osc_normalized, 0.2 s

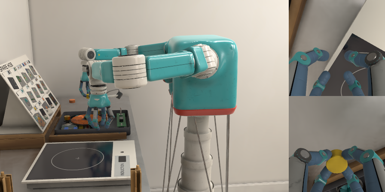R 542 -247 903, -1 0 -100, -37 93 0, 25, tips 0 -19 122, 19 0 122, 0 19 122, -19 0 122. L 408 240 901, -1 0 -100, -98 19 1, 36, tips 0 25 123, 25 0 123, 0 -25 123, -24 0 123. Base. Camera 214 1383 1296, 2 -97 -24, -100 -2 0

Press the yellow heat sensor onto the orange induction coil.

[-0.040, 0.289, 0.005, 0.000, 0.000, 0.000, 0.83, 0.000, 0.000, 0.000, 0.000, 0.000, 0.000, 0.000, 0.000, 0.000, 0.000, 0.000, 0.000, 0.000, 0.000, 0.000, 0.000, 0.000, 0.000, 0.42, 0.000, 0.000, 0.000, 0.000, 0.000, 0.000, 0.000, 0.000, 0.000, 0.000, 0.000, 0.000, 0.000, 0.000, 0.000]
